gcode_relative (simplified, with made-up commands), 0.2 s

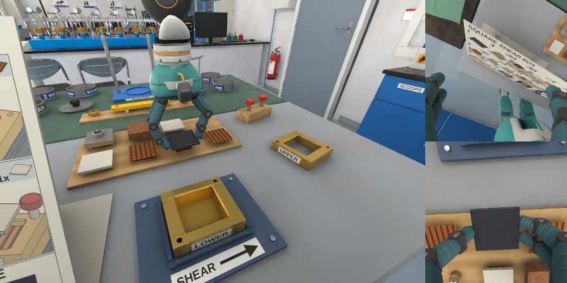R 446 -256 60, 0 0 -100, 40 92 0, 55, tips 0 -36 145, 12 36 147, -12 36 146. L 504 206 426, 0 0 -100, 0 -100 0, 126, tips 0 75 145, 12 -74 147, -12 -74 147. Base. Head -46 33. Camera 170 -64 260, 58 -60 -54, -72 -70 0

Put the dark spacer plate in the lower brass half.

T1 G91 G1 X-40.1 Y22.4 Z6.9 A0.0 B0.0 C0.0 S40.0
